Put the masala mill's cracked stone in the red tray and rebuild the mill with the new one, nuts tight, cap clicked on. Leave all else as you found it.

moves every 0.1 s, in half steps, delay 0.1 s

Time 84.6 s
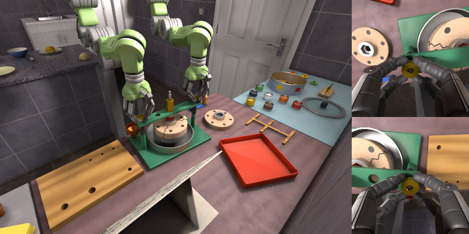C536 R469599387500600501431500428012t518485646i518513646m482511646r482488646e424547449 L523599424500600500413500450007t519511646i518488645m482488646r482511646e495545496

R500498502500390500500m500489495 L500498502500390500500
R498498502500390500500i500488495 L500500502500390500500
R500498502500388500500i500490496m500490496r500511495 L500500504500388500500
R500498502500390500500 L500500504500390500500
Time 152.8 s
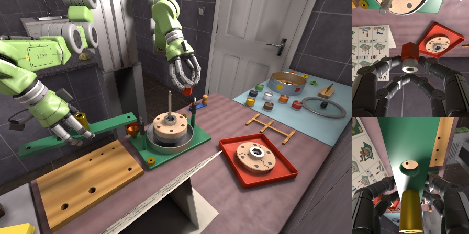C536 R434586350532592522443500582026t518478645i518520645m482527646r482474646e407537412 L513570398534581453581500559024t518519646i518479646m482495646r482505645e483561491

Ri501483494m501469487r501531486 B482506500
Ri501483494m501469486r501531486
Ri501483494m501469487r501531486
Ri501483494m501469487r501531486
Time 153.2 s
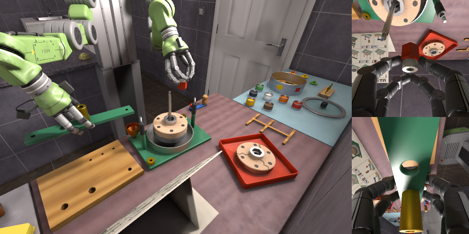C536 R431586358532592522443500582026t518478645i518520645m482527646r482474646e404537421 L510570407534581453581500559024t518519646i518479646m482495646r482505645e480561500

Ri501483494m501469486r501531486
Ri501483494m501469486r501531486
Ri501483494m501469486r501531486
Ri501483494m501468486r501531486
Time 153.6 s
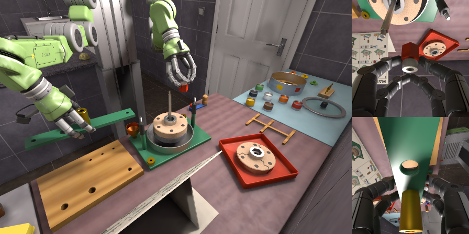C536 R432587357532592522443500582026t518478645i518520645m482527646r482474646e404537421 L511571405534582454581500559024t518519646i518479646m482495646r482505645e480561500

Ri501483494m501469486r501531486
Ri501483494m501469487r501531486
Ri501483494m501469487r501531486
Ri501483494m501469486r501531486 L494496502
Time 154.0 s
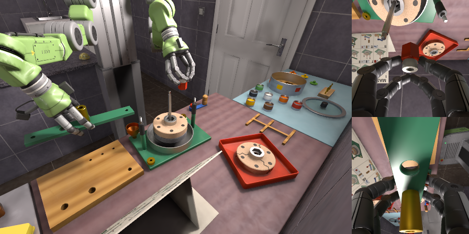C536 R432587358532592522443500582026t518478645i518520645m482527646r482474646e404537421 L510570406534582453581500559024t518519646i518479646m482495646r482505645e480561500

R498486506i501483494m501469486r501531486 L480488503
Ri501483494m501469486r501531486 L466482500498500498500
Ri501483494m501468486r501531486 L458484499
L456492497498500498500
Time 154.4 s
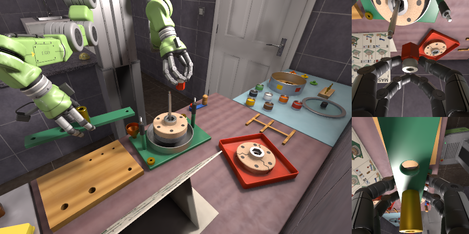C536 R432586357532592522443500582026t518478645i518520645m482527646r482474646e404537421 L506569405535581453581500559024t518519646i518479646m482495646r482505645e477560499

Ri501483494m501469486r501531486 L462500494
Ri501483494m501469487r501531486 L472502496
L486500499
Ri501483494m501469486r501531486
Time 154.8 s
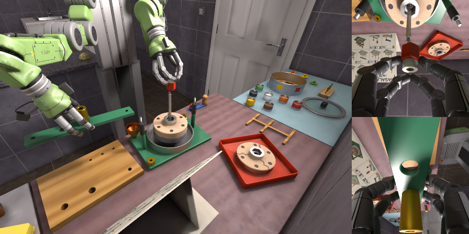C536 R432587357532592522443500582026t518478645i518520645m482527646r482474646e404537421 L498569403535581453581499559024t518519646i518479646m482495646r482505645e474560498

hold
hold
hold
L497504510500498500500
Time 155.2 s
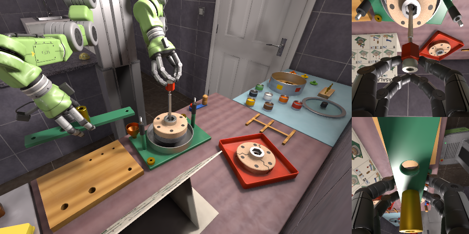C536 R432587358532592522443500582026t518478645i518520645m482527646r482474646e404537421 L498569402535581453581499559024t518519646i518479646m482495646r482505645e474560498

L497512510
L497516508
L498516506
L501516508
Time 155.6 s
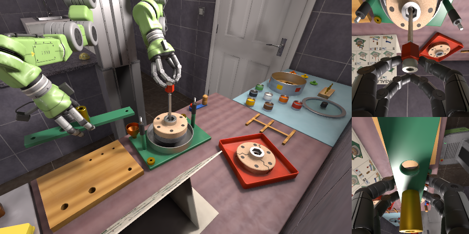C536 R432587357532592522443500582026t518478645i518520645m482527646r482474646e404537421 L497572403536581453580499560024t518519646i518479646m482495646r482505645e474562500

L501516508
L500516506
L498516506
L500514506
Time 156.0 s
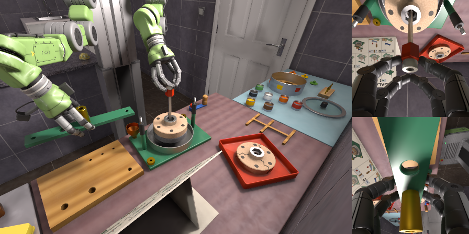C536 R432587358532592522443500582026t518478645i518520645m482527646r482474646e404537421 L498577403536581453580499560024t518519646i518479646m482495646r482505645e474564501

L500516506
L500516506
L498516506
L500516506
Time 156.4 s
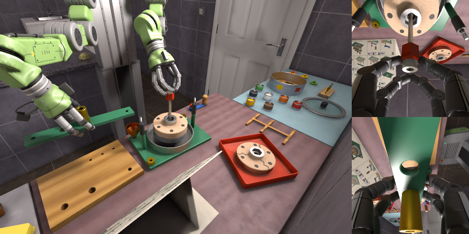C536 R432587358532592522443500582026t518478645i518520645m482527646r482474646e404537421 L498581403536581453580499560024t518519646i518479646m482495646r482505645e474566502

L500522506
L500536506
L500550506
L501558508
